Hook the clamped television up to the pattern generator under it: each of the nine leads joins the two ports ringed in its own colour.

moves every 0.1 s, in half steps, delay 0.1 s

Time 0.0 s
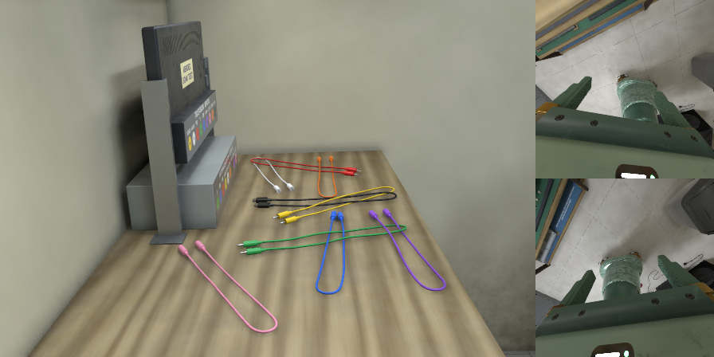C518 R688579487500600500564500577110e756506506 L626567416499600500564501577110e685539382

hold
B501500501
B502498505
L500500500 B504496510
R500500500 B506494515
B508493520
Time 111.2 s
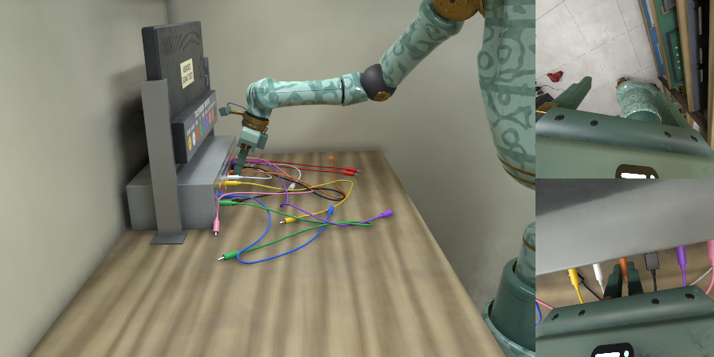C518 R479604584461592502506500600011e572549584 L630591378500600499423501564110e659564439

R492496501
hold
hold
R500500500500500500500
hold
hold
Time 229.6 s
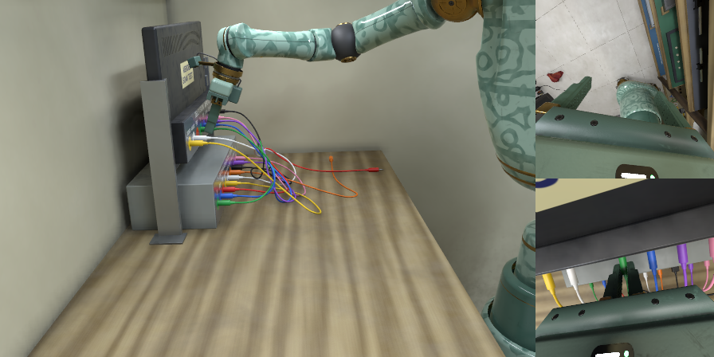C518 R465570561463593502507500600011e552524588 L630591378500600499423501564110e658564439

hold
R500500500500500500512
hold
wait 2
R504494499500500502500
R511476494501500504500
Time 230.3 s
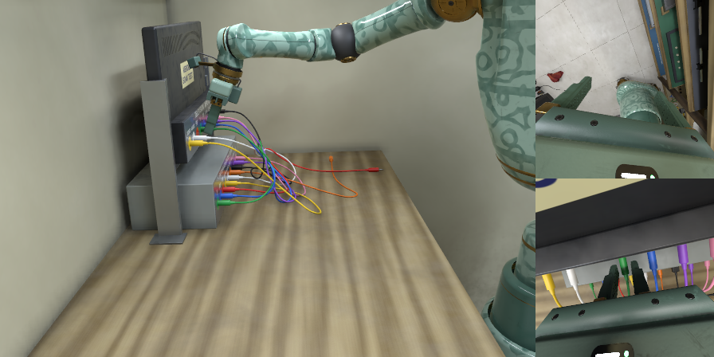C518 R465570561463593502507500600023e552524588 L630591378500600499423501564110e658564439

R524460486501496504500
R551458467500486502500
R579472452500470500500
R597496447502452498500
R604520452502438498500
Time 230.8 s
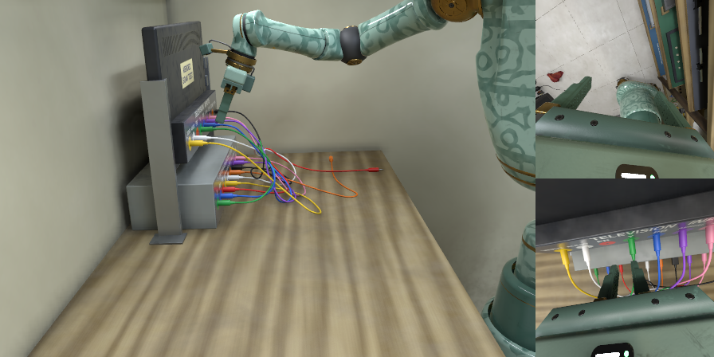C518 R478562554461592497492500600023e561529593 L630591378500600499423501564110e658564439

R603538463500430498500
R603548473500426498500
R603554483500426498500
R603558495502426498500
R602560503500426498500e591538499
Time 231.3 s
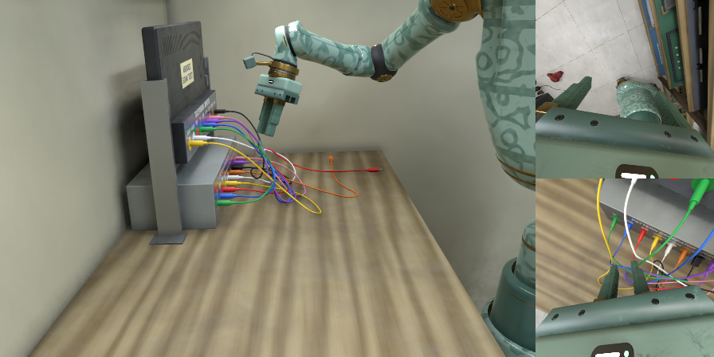C518 R501572547468592478440498580023e578539596 L630591378500600499423501564110e658564439

R600562514500426498500e588532495
R597560524500426498500e583522496
R597558533502426498500e573510498
R594554539502426500500e565502499
R589550546502426500500e557496501
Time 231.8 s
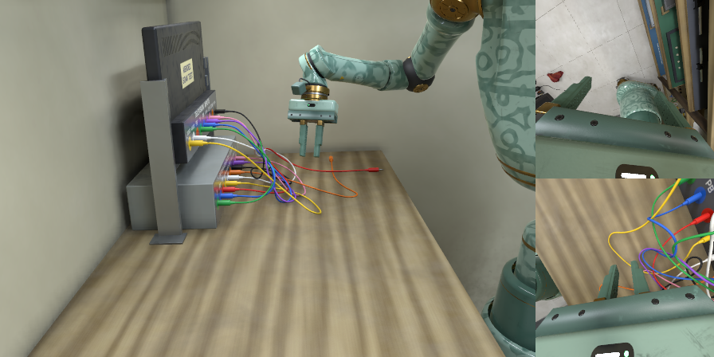C518 R529589553491593464402498519023e604546595 L630591378500600499423501564110e658564439

R586546557502426498500e551492504
R585542563502424498500e541490503
R582538569500424498500
R577530574502424500500
R572524581502424500500e527484506
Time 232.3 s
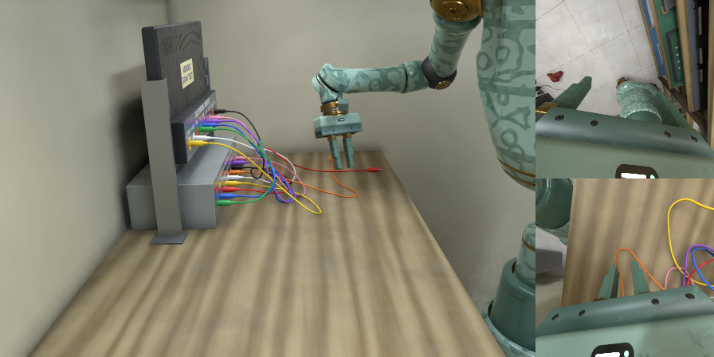C518 R549599567513593466409498460023e613544596 L630591378500600499423501564110e658564439

R567518588502424500500e525486504
R560510593502422500500e523488502
R555502596502422500500e521490503
R544496596502424500500e518494499
R535496591502430500500e513500496
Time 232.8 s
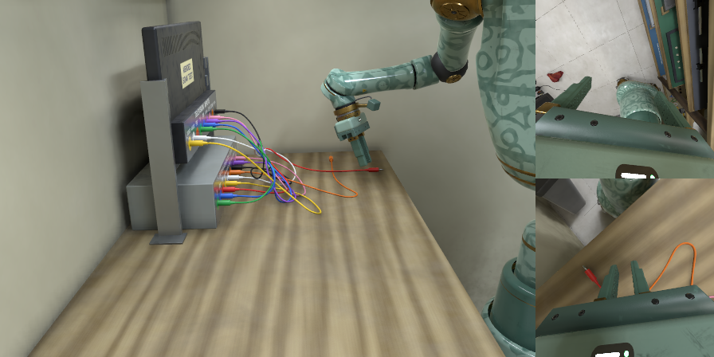C518 R566603590531593483456499410023e620541597 L630591378500600499424501564110e659564439

R520508572502450500500e506514487
R508518549502472500500e499522484
R502516524
hold
hold
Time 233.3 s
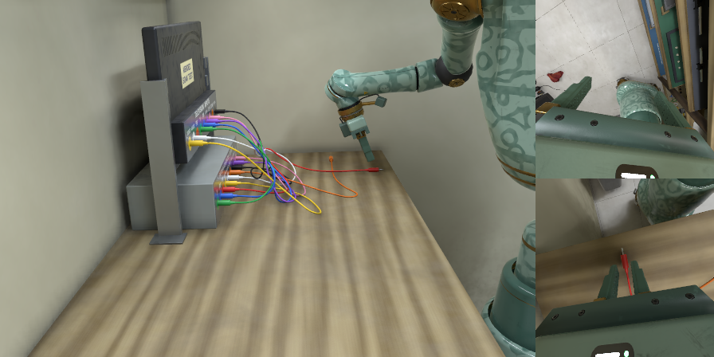C518 R572606606536593497493500400023e622544594 L630591378501600499423501564110e659564439

hold
hold
R504508499
R508518499502502498500
R510526498501504496500
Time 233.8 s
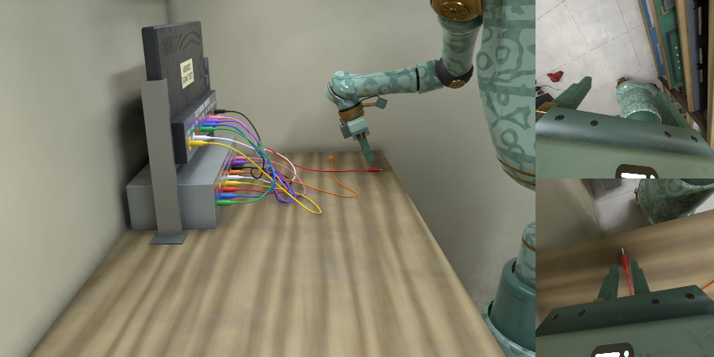C518 R573607606536593497492500400023e622545593 L630591378500600499423501564110e658564439

R506528499
R504526501
R502522500
R500514500
R500508500
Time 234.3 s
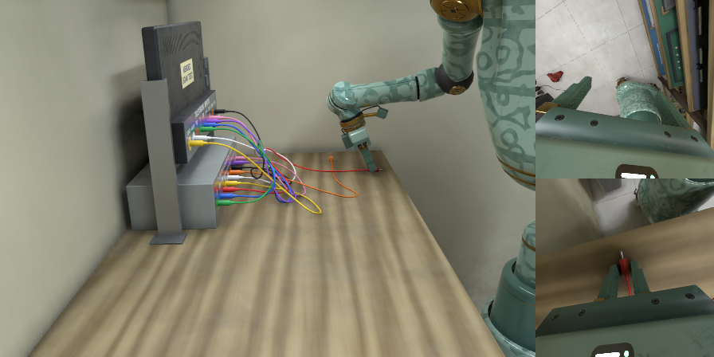C518 R574613606538593497491501400023e622548591 L630591378500600499423501564110e658564439

R500504500
R500504500500500500477
hold
hold
hold
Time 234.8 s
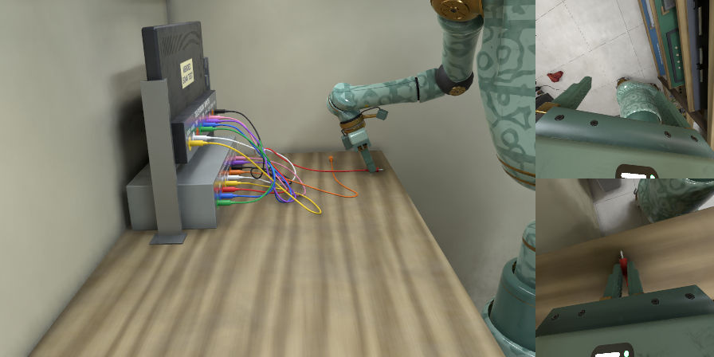C518 R573614606538593497491500400011e621549590 L630591378500600499423501564110e659564439

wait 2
R495478497e503492506
R490454488500504500500
R474444466500520500500
R463448445500540500500
R455462435498562500500
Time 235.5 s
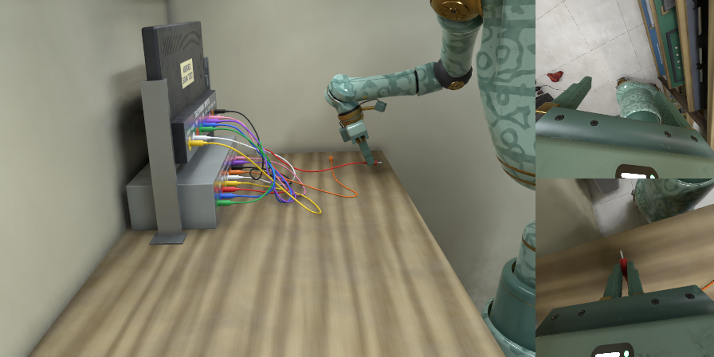C518 R571606602537593495485501401011e621544594 L630591378500600499423501564110e659564439

R454476433498578500500e479480520
R455482435498586500500e489494508
R457482436498590500500
R456482440498590500500
R456482442498588500500e514510489
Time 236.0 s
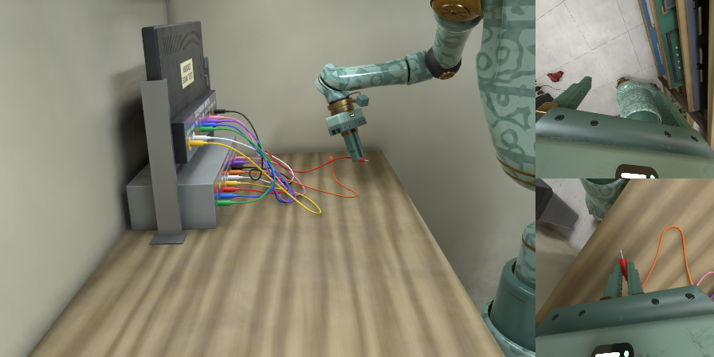C518 R559599585526593473426501432011e617539599 L630591378501600499424501564110e658564439

R456480444498588502500e517516483
R455478447500588502500e519518483
R451474451500588500500e513518484
R449472452498588500500e510518484
R446470454498586500500e502518486
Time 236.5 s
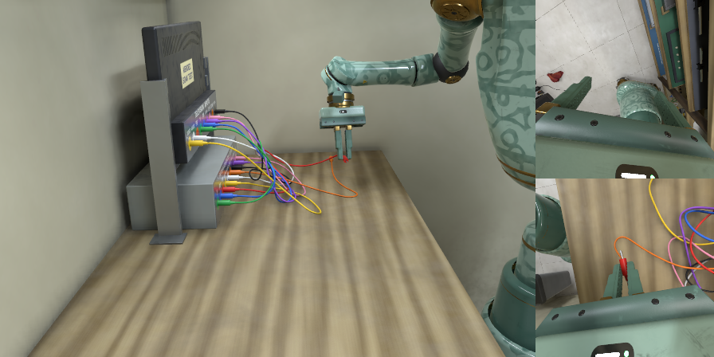C518 R546593570495593463401500513011e621543595 L630591378500600499423501564110e658564439

R442466457500586500500e490518489
R437462460500586500500e473516494
R433460461500586500500e453516500
R425458464500584500500e430512506
R420454469500580502500e406504508
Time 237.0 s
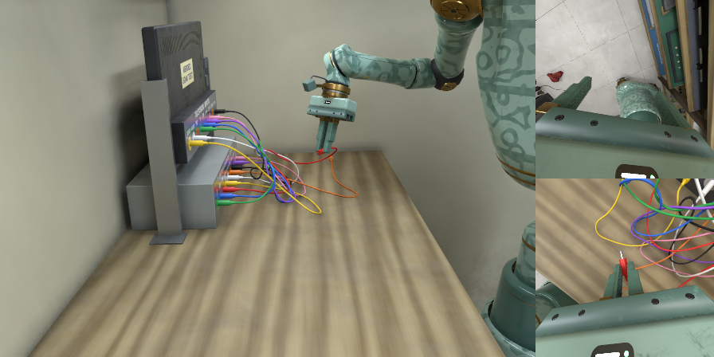C518 R530584559470593477439500579011e611547595 L630591378500600499424501564110e658564439

R412452472500578502500e384492509
R404452473498574500500e365478506
R395452477498566500500e356464500
R388454482500554500500e358454489
R382460487500532502500
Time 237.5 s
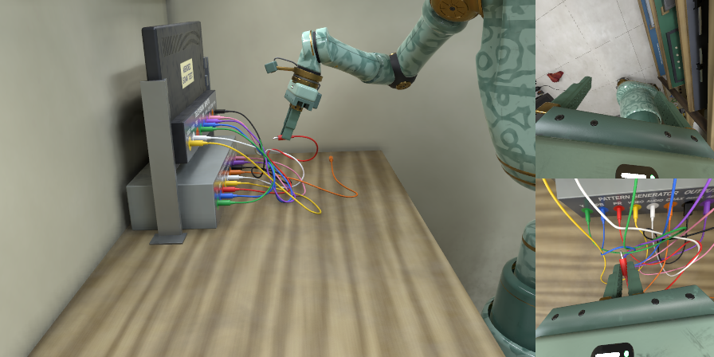C518 R508573552462593498493500600011e584542595 L630591378500600499423501564110e659564439

R379468492
R386482497
R399496501
R423510503
R448516503
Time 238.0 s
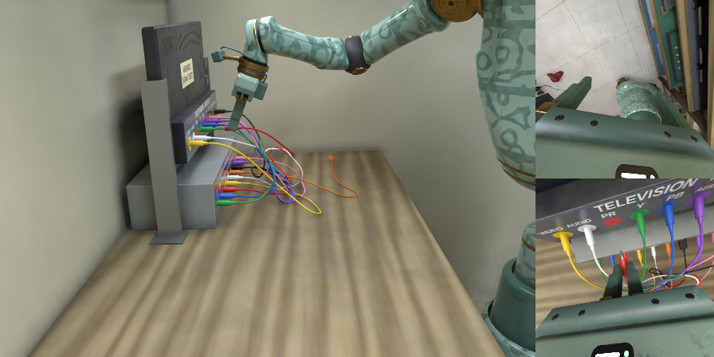C518 R475567550462593503508499600011e554530587 L630591378500600499423501564110e659564439

R474514502
hold
hold
hold
hold
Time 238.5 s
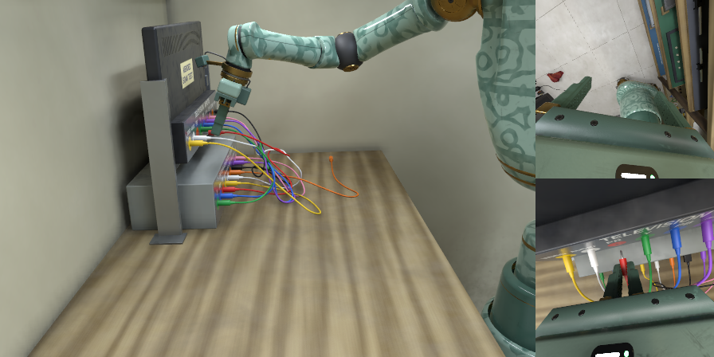C518 R470569550462592503507500600011e553529586 L630591378500600499423501564110e659564439

R500500498
R495500497500500498500
R493500495
R491498495500502498500
R492498499
R490498502
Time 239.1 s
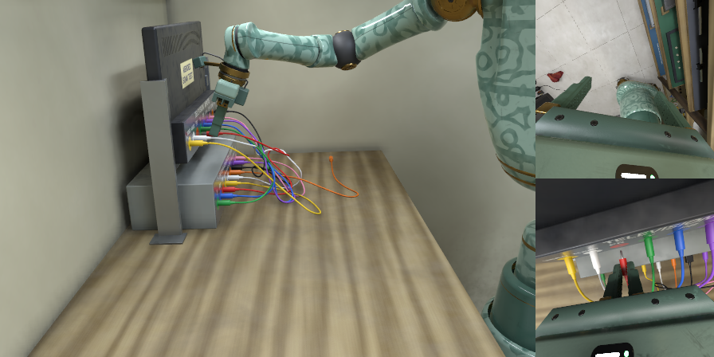C518 R469569549463593503508500600011e550527584 L630591378500600499423501564110e658564439

R490500502
R488500502
R488498500
R486500502
R486500502
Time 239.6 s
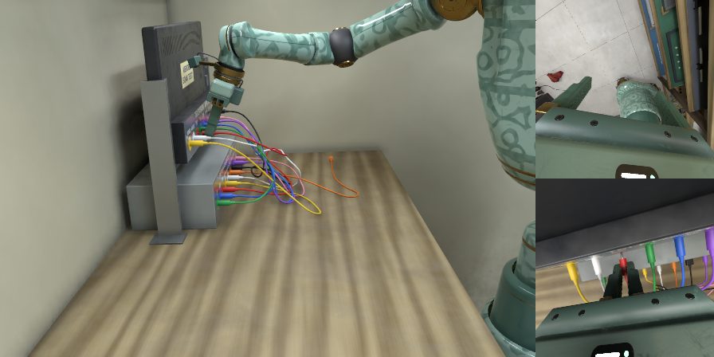C518 R466569550463593503508500600011e549526583 L630591378500600499423501564110e659564439

R486500502
R484500503
R480500503
R478500504
R474502504
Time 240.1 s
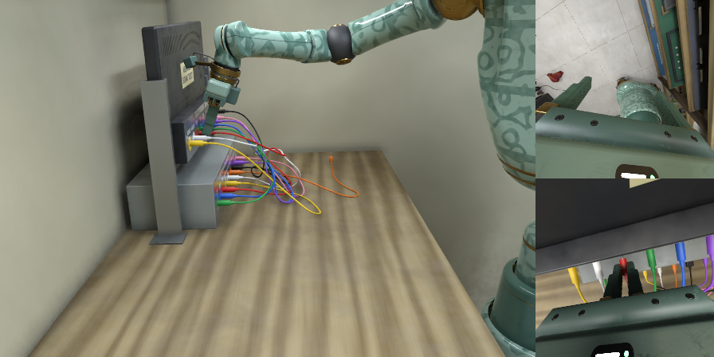C518 R465569550465594503508500600011e547524582 L630591378500600499424501564110e659564439

R474502504
R476500504
R480502503
R486502502
R488502502
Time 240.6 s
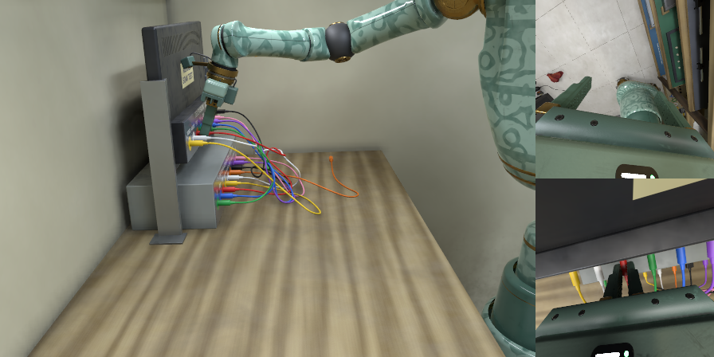C518 R464569550465594503507500600011e546524582 L631591378500600499423501564110e659564439

hold
R488500502
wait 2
R492500501
R496500501500500502512
hold
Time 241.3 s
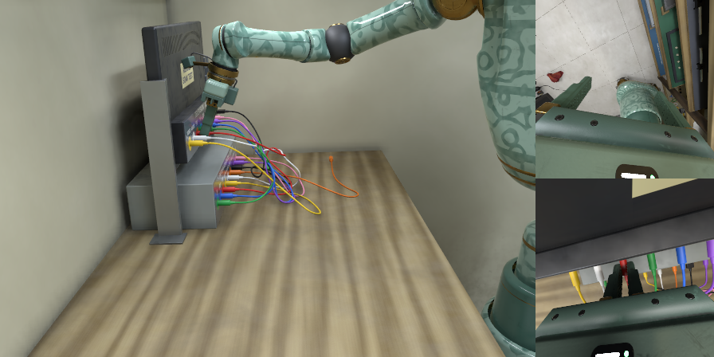C518 R464569550464593503508500600011e547524582 L630591378500600499423501564110e658564439

R498502500
hold
R504494501
R513478506
R526460512
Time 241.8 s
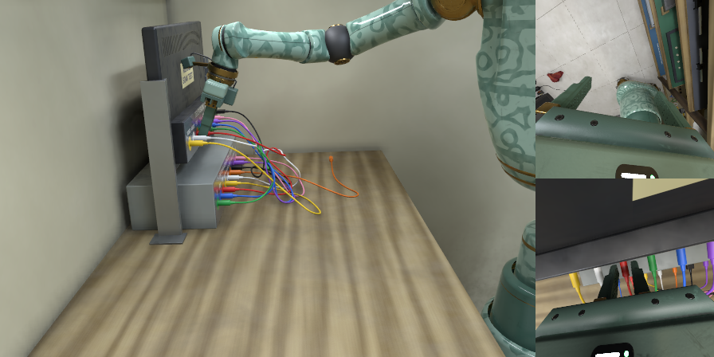C518 R464569550464593503508500600023e547524583 L630591378500600499423501564110e658564439

R546448533500504500500
R560450557498510500500
R570466580500520500500
R574484593500530500500
R575504597500538500500
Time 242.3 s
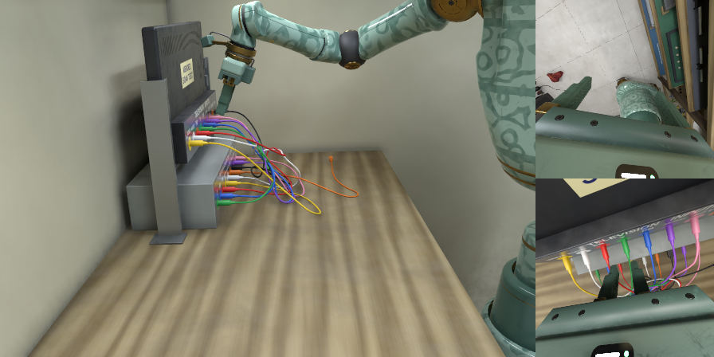C518 R476558561463593505515501599023e557529589 L630591378500600499423501564110e658564439

R575520599500542500500
R575534595502546498500e576538516
R574544591502548498500
R571552586500548500500
R573558583500550500500
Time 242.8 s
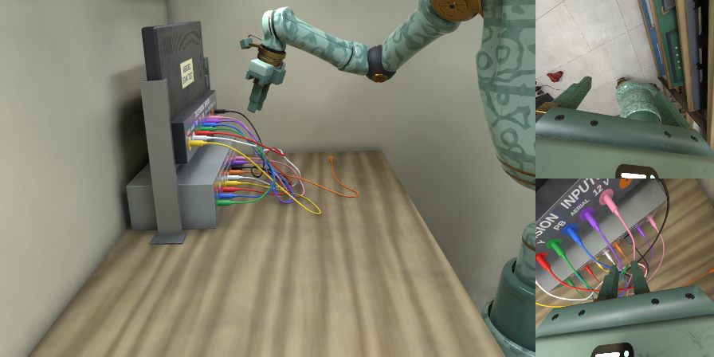C518 R494564586467593518550501587023e577539595 L630591378500600499423501564110e659564439

R574558579500550500500
R576560577502550500500
R575560575500550500500
R577558574500550500500
R579556574500550500500
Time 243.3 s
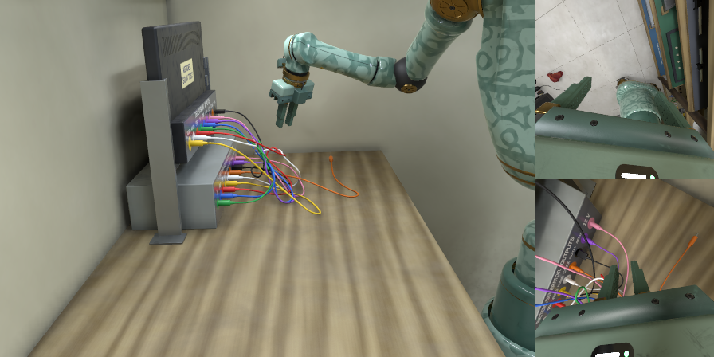C518 R514579607478593530583502556023e595547594 L630591378500600499423501564110e659564439

R579554574502548500500
R580552576502546500500
R580548578500544500500
R578548576500542500500
R571550573500540500500
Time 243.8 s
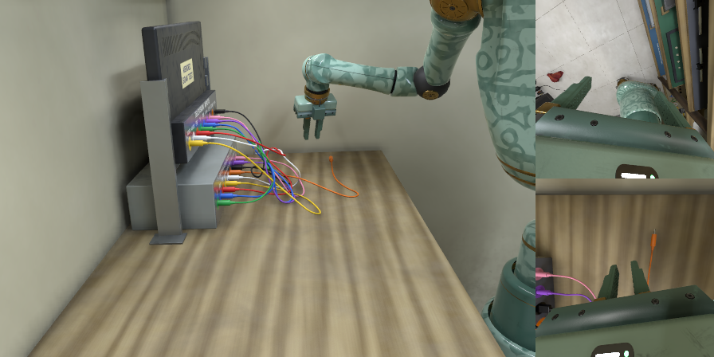C518 R536595629494593537599502512023e610551590 L630591378500600499423501564110e659564439

R552548554500530500500
R530542534500518500500
R513528516
hold
hold
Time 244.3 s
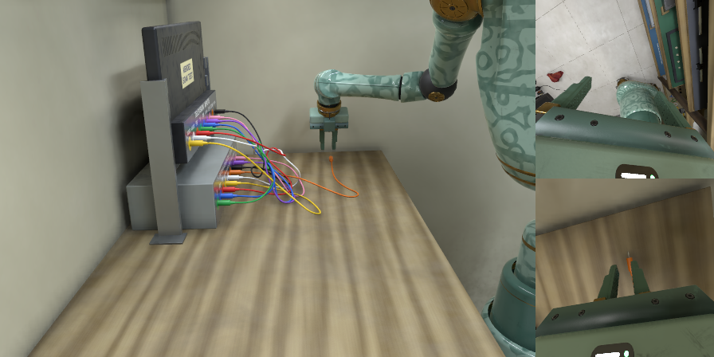C518 R546605639501593537600501493023e611552589 L630591378500600499423501564110e659564439

hold
hold
R506510497502502498500
R510520496502504498500
R512528496502506498500
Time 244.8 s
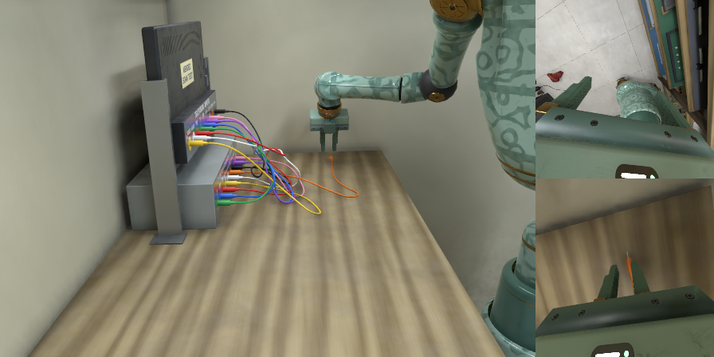C518 R547607639503593537600500492023e611553589 L630591378500600499423501564110e659564439

R510530498
R504528499
R502522500
R500514500
R500508500
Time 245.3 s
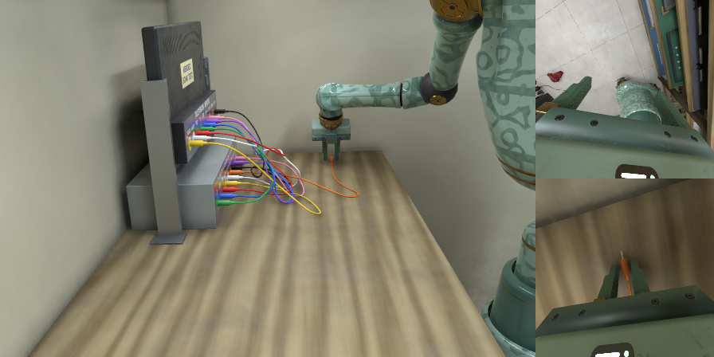C518 R548613639504592538600500490023e611554587 L630591378500600499423501564110e659564439

R500504500
hold
hold
R500504500498500500477
hold
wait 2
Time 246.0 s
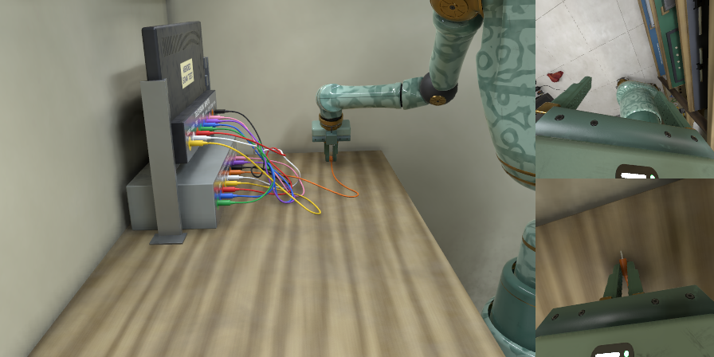C518 R548614639503593538600500490011e611554587 L630591378500600499423501564110e659564439

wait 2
R498478498
R493450495500500498500
R482418489500490500500
R470404481500480500500
R457398471500466498500
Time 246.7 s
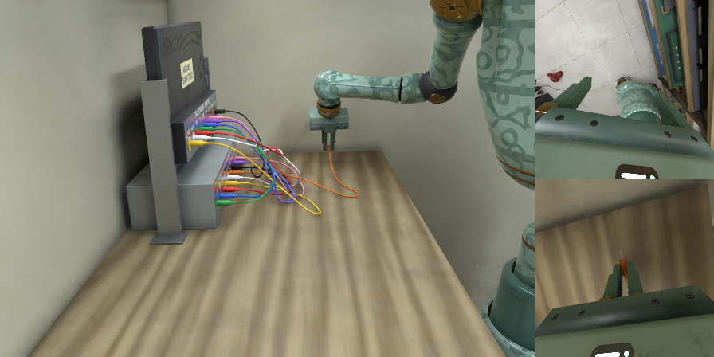C518 R544599636501593538600500497011e611552589 L630591378500600499423501564110e659564439

R443400465500454498500
R432408459500444500500
R428416455500438500500
R421426452498434498500
R415434451498432498500
